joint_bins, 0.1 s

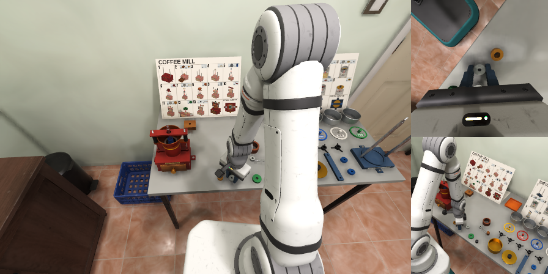R joints -14 30 142 0 8 -129, 370 77 18, 0 0 -100, 60 80 0, 26. Torso joints 485. Base. Camera -1 156 731, 63 5 -78, 8 -100 0

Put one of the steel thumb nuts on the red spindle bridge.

127 122 128 128 134 129 38 128 128 128 128
